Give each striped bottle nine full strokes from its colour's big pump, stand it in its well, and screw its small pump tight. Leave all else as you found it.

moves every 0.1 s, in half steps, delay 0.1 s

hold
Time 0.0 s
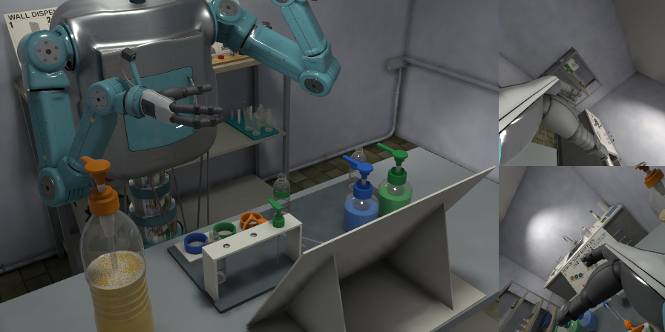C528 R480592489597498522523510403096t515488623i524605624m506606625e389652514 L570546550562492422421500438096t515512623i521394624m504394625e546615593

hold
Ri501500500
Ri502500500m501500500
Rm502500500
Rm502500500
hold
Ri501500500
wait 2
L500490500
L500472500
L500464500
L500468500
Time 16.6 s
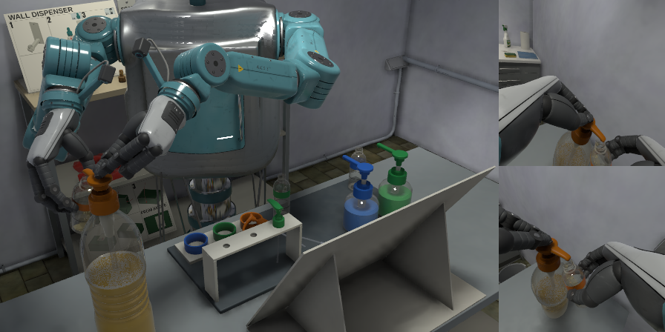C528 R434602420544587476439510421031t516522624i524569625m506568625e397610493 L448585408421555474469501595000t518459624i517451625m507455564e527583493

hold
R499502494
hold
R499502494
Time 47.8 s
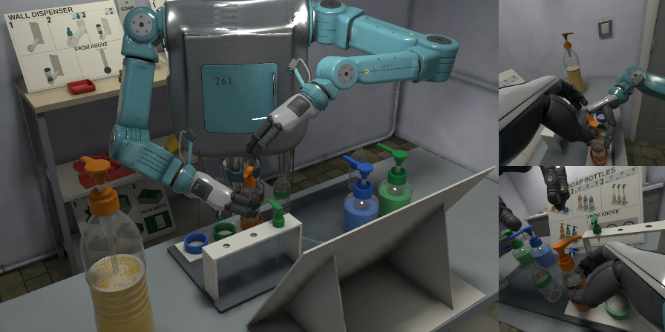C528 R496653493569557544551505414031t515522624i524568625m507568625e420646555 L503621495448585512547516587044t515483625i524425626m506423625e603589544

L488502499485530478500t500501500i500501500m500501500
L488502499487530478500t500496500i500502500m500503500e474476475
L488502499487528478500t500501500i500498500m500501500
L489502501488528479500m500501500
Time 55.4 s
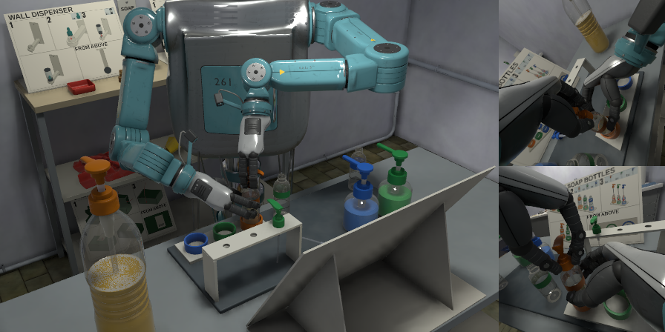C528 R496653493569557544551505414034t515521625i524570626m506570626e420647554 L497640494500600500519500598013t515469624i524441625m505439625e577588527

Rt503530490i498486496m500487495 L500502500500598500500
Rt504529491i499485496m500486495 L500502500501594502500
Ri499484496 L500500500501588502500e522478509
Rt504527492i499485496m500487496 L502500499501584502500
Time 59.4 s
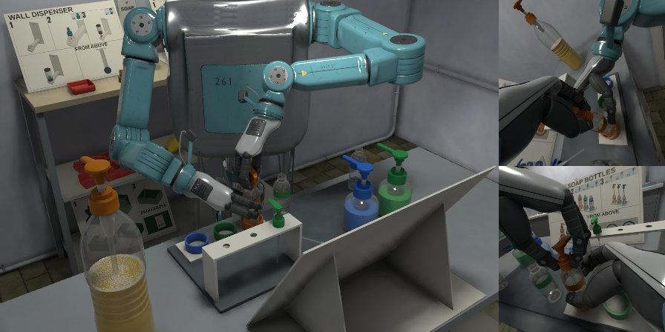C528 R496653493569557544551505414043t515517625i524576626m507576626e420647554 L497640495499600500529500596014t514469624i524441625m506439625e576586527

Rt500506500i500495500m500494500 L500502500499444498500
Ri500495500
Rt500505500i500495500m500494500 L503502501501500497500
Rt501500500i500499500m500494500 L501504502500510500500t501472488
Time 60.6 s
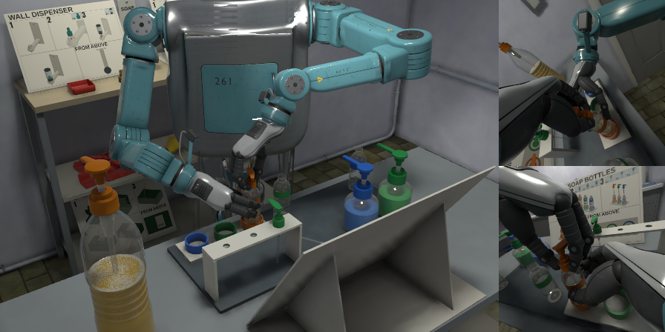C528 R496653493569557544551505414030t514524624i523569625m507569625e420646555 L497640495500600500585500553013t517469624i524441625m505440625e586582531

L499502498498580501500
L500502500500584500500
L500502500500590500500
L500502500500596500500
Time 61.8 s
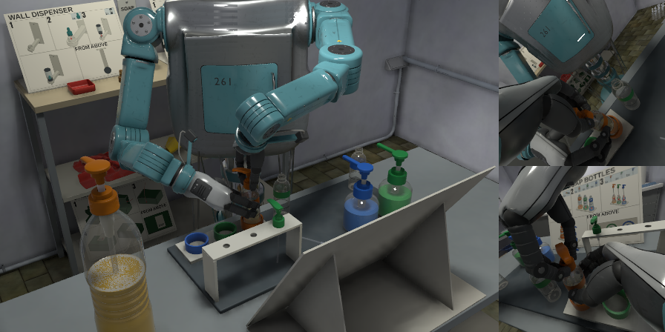C528 R496653493569557544551505414030t514524624i523570625m507569625e420647555 L497640495499600501528501404013t516469624i524441625m505439625e545588523

L500502500499502498500
hold
hold
Rt504523494i499488497m499488496 L500500500500498500500
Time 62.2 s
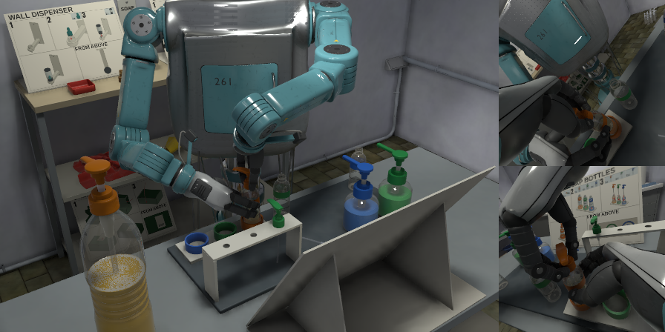C528 R496653493569557544551505414030t514524624i523569625m507569625e420647555 L497641495500600501527501404013t514469623i524441625m505439625e544588523

Rt501508499i500496499m500496499 L498498501500496500500
Rt500499500i500501500m500501500 L500498500500494500500
Rt500499500i500502500m500502500 L500498500500488500500
Rt500499499i500502500m500502500 L500498500498452501500
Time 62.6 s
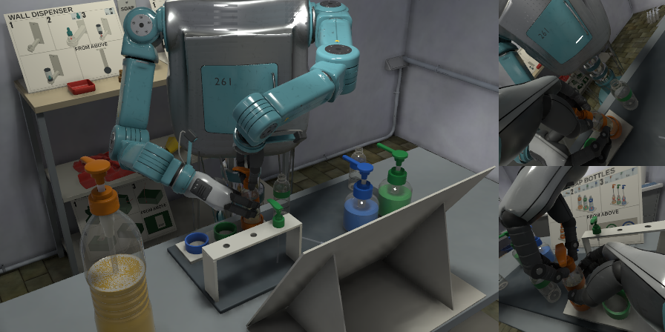C528 R496653493569557544551505414033t513521625i524570625m507570626e420647554 L497640495500600501530501405013t513468623i524441625m506438625e546588523

Rt500499500i500503500m500503500 L500500500497414499500t502476491i498511496m500515493e604504503
Rt501495500i500506500m500506500 L504500498500394500500t503480493i498508497m500513494
Ri500505500 L502498499501388502500t505477492i498509497m500515494e619498520
Rt502497500i500502500m500503500 L500498500501388502500t506474490i498510496m499516493
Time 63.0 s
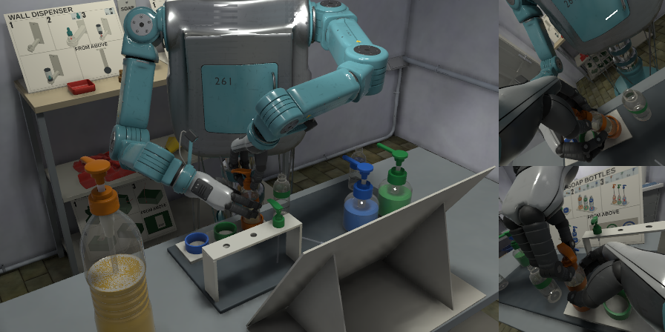C528 R496653493569557544551505414041t514518624i524575625m507575626e420647555 L497640494501600500581499441014t511469623i523442625m506438625e569589525

Rt501500500 L501498502501392502500t506472489i498511496e592472529
L501498502499404503500t506472489e565452524
L502498499498418501500m499516492
Rm500499500 L500498500499430503500t506473489m500517492e521444512
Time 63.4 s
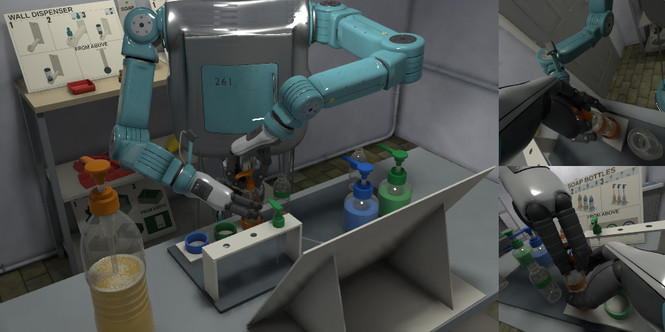C528 R496653493569557544551505414044t515517624i524576625m507576626e420646555 L497640495501600500599499512014t512469623i524441625m506438625e583580530

L500500500501458502500
hold
L500500500500498500500t505475491i498511496m498515493
Lt504480494i498508497m498512495
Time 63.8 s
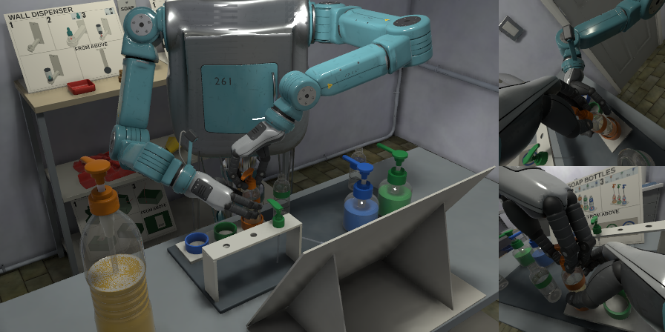C528 R496653493569557544551505414043t515517624i524576625m507576626e420646555 L497640494500600500593500537014t513469624i524441625m508438625e584576530

Lt505480494
hold
L500500500500478500500t504480493
L501500502500450500500e501490502
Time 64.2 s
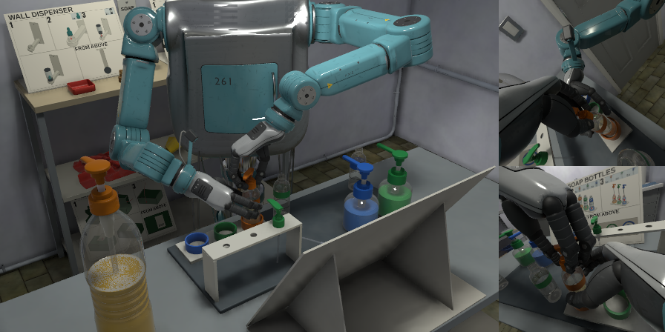C528 R496653493569557544551505414043t515517624i524576625m507576626e420646555 L497640494500600500592500539015t515469624i523440625m506439625e584575531

L501500502500434500500t502479493
L500500500500422500500t502476491i498512496m499513494
L497500499500410500500t502473489i498513495m499515493
L497498499500400500500t503472489i498514495
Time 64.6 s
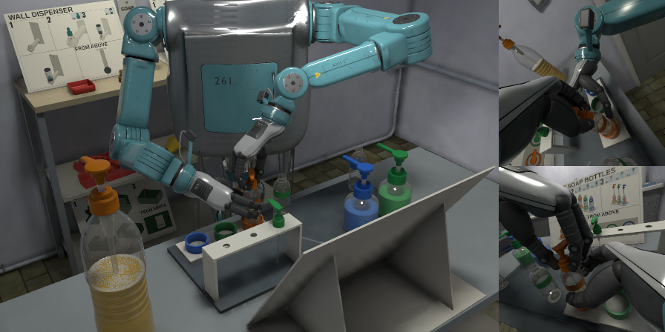C528 R496653493569557544551505414043t515517624i524576625m507576626e420646555 L498640495500600500561499579014t516469624i523440625m506439625e581575529

L497498499498394501500e426506472
L500500500498390501500
L500498500499388498500t502472488m500515492e402510477
Rt500505500i500495500m500494500 L500500500501410497500
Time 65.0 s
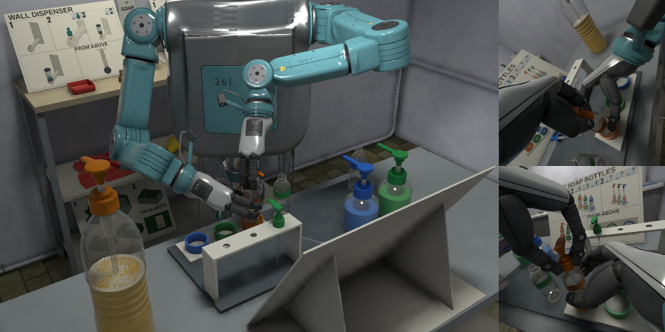C528 R496653493569557544551505414043t515517624i524576625m507576626e420647554 L497640494499600500487500599013t516469624i524441625m505439625e564578524

L499502503501456497500
Rt500505500i500495500m500494500
Rt500501500i500495500m500494500 L501502502500504500500
Rt500499500i500495500m500499500 L500502500500524500500
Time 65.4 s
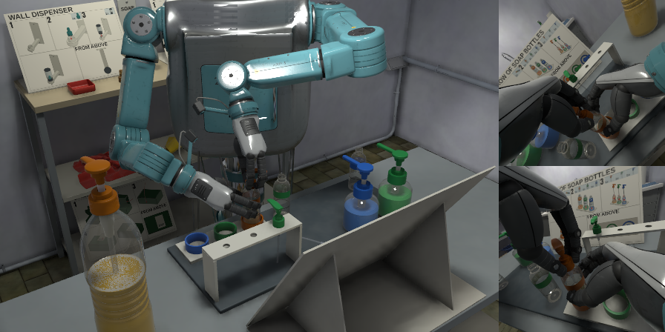C528 R496653493569557544551505414035t515521625i524571625m507570626e420646555 L497640494500600499458501591013t516468624i524441625m505439625e559579523

Rt501505499i500498500m500497499 L500502500500560500500e551486509
Rt502518496i499494498m499493497 L500502500502588499500
Rt503528492i499489497m499487495 L503502501502598499500
Rt503531490i498486495m499486494 L501502502501600502500e579492526
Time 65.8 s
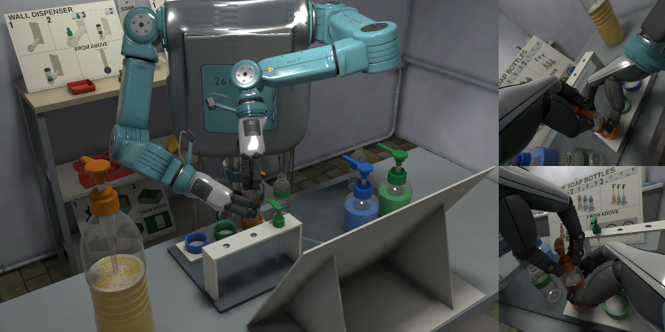C528 R496653493569557544551505414032t515522624i524570625m506568625e420646555 L497641494500600500505500600013t516468624i524441625m505439625e573577526

Ri498485496m499485495 L500502500501600502500
Ri498485496 L500502500501596502500
Rm500485495 L502502499501584502500e528474515
L502502499501574502500
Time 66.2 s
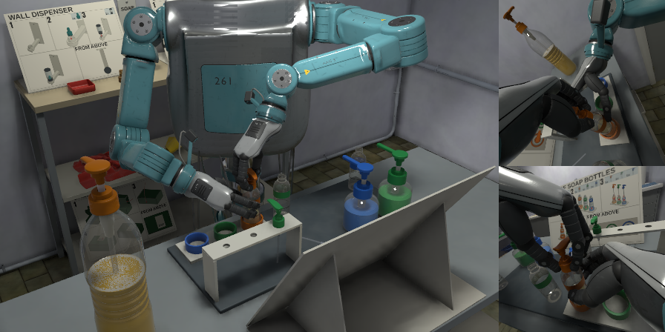C528 R496653493569557544551505414030t514523624i523569625m506568625e420646555 L497641495500600500569500572013t516468624i524441625m505439625e583573530

L499502498500570500500t501473489m500515493
L499500498500568500500e503536496
L499500498501568502500e502570495
L499502498501570502500
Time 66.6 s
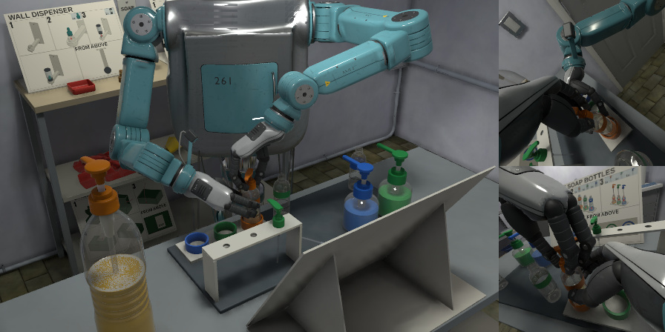C528 R496653493570557544551505414030t514523624i523569625m507568626e420647554 L497641495501600500596499529013t516468624i524441625m506439625e584579530

L500502500501570502500
R501502502 L498504501500572500500
L500504500500572500500t497472488
L500504500502572499500
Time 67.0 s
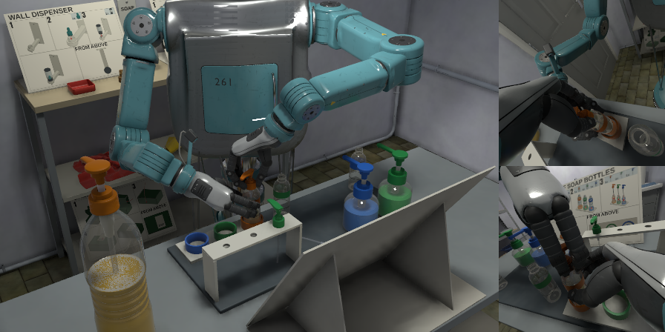C528 R496653493570557544550505414030t515523624i523569625m507568626e420647555 L497641494500600500597500477013t520469624i524441625m506441624e576588527

L498506501502570499500
L498506501500570500500
R501502502 L500506500499572498500t491472488m500511494e420496486
L500506500501552497500
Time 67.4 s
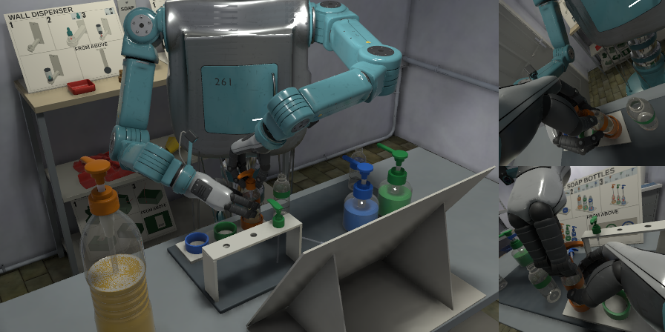C528 R496653493570557543550505414030t516523624i523569625m507567625e420647555 L497641494499600500573501432011t525468623i524440625m505443624e561589523

L498506501501524497500t486473488i497515494m500509495
Lt485473489
hold
Rt501527492i499487496m499488495 Lt483473489m501509496
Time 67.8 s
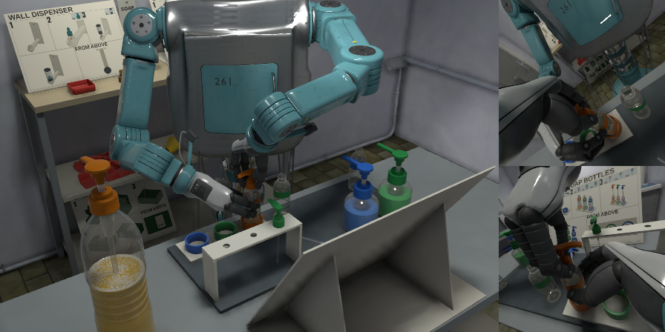C528 R496653493570557543550504414030t516523624i523569625m507567625e420647555 L497641494499600501561501421011t525467623i522438626m505443624e558589523

Rt500513497i500494498m500494498 L500504500499502498500
Rt500499500i500501500m500500501 L501504502499504498500
R500502500m500501501 L501504502499506498500
Rt500499499i499502500m500502500 L500502500
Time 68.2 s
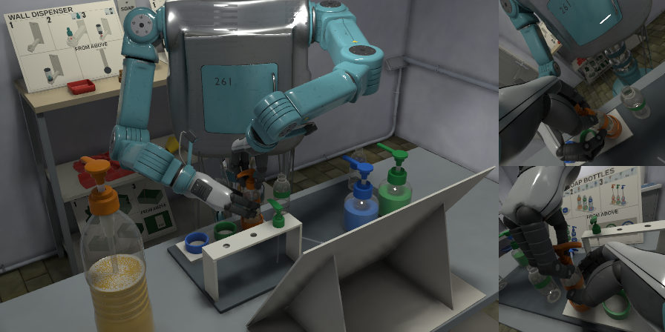C528 R496653493570557544550505414033t516521624i524569625m507567625e420647555 L497641495499600500560501420013t522468624i523438626m506442625e557589523

Rt500499499i500502500m500503499 L500504500501480497500t488473487
Rt500497499i500504500m500503499 L502504499502444499500t493474488i499513495m499515493
R502498499500500500500t499492500i500509500m500511500 L504504498500420500500t500475489i499509496m498517492e588500517
Ri500509500m500512500 L504502498499414498500t506475490i500505498
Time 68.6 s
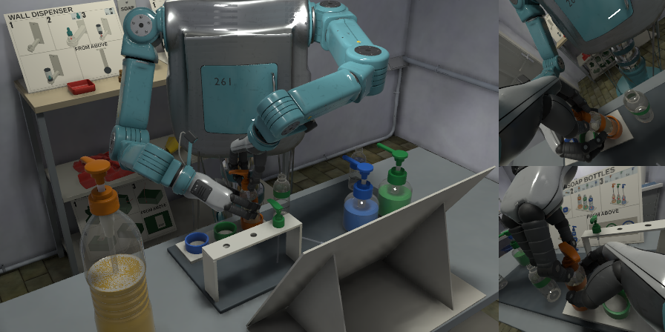C528 R496654493569557544551505414039t516518624i523573625m507572625e420647555 L497641495500600500578501438011t502467622i523446623m508437626e568589525

Rt500496501i500506500 L502502499500412500500t511476491m498518492
R497500499m500502500 L500500500500414500500t511478493i499502499m499516493e570474524
L501500502501438502500t504490498i499501500m500508498
Rm500498500 L501498502501472502500t498500500i499501500m499500500
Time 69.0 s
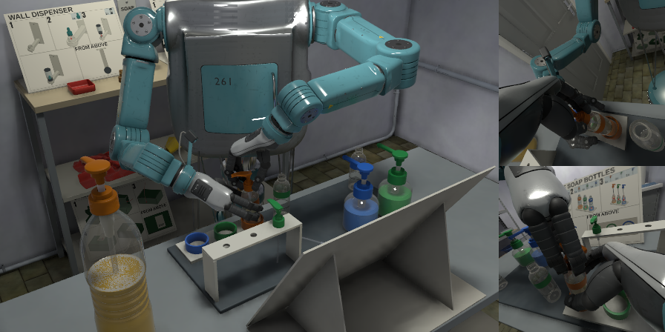C528 R496653493570557544551505414053t515513624i523580625m507582625e420647555 L497641495500600500600500494011t502468622i523446623m508437625e581585529

Lt498500499i500500499m499499500
L502498499t499501499i500499499m499498499
L500496500t500501499i500498499m500498499
L500492500t500503500i500496501m500496500
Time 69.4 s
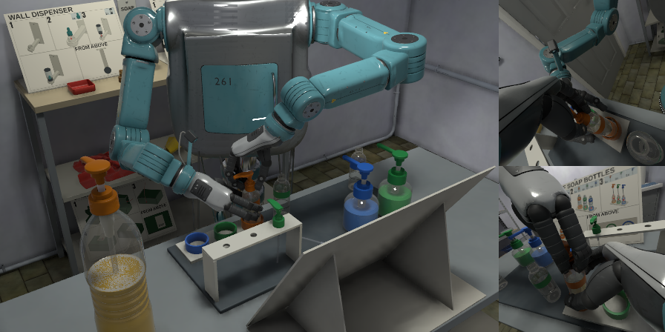C528 R496653493570557544551505414053t516513625i523580625m507581625e420647555 L497641495499600500600501501015t500470622i523445623m507435625e582584529

Lt508510502i501486502m500491500
Lt511510502i501484502m500491500
Lt512508502i501487502m500494500
Lt508503501i500493501
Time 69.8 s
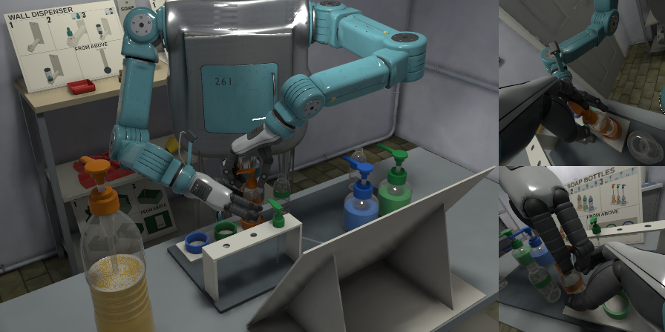C528 R496653493570557544551505414053t516513625i523580625m507581625e420647555 L497640495499600500600501501035t508479623i523431624m507426625e582584529

Lt505501501
R491492495 L500488500i500498500
R475480485 L500462500
R467458478t500497500i500503500m500503500 L509440500501496502500t501500500
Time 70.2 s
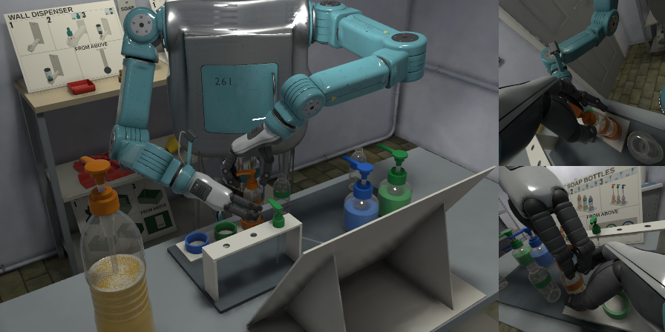C528 R495652492569557544551505414052t516513625i523580625m507581625e418646553 L497638495499600500600501501040t514481624i524426625m507425625e582582529

R473434482499502498500 L530432499507488505500e529468515
R488418495 L552444497512480510500e552478528
R508408507 L569466495513474514500e563494538
R527408518 L577484494514470515500
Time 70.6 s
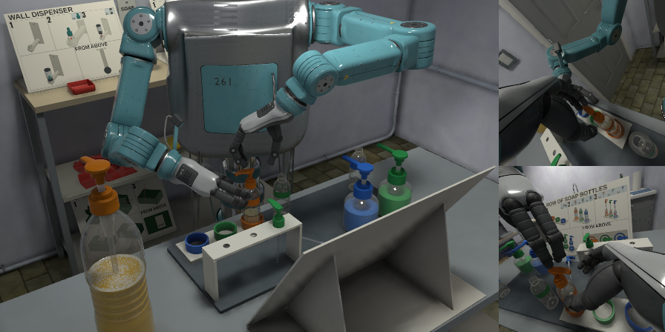C528 R490637490570557543550504413058t515510625i523583625m507583625e416641548 L505625494494600505599506512040t515481624i524426625m507425625e592578535

R543420528500502500500 L580490495515470517500
R557450539499504498500e517498489 L581492496517470516500
R569492546498504496500e512510507 L581492496517468516500
R576522552500504496500e509518518 L578492495517468516500
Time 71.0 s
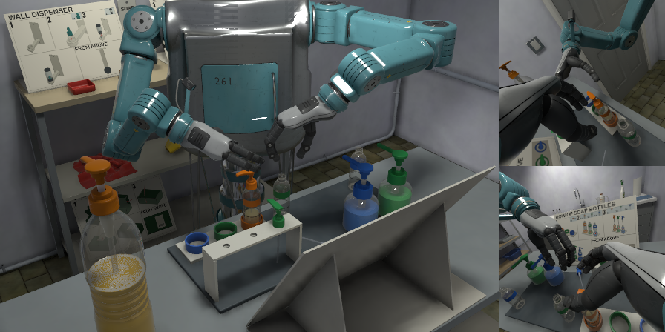C528 R500624496572557541548503412058t515510625i523583625m507584625e420640545 L522623494479597513592515535040t515481624i524426625m507425625e606581546

R578536555501504497500e509518522 L578490495516470514500
R577540554499504498500e504514518 L579492497514470515500
R577540554498504496500e507512514 L581492496515470517500
R576540552500504496500e509508509 L576492496517470516500
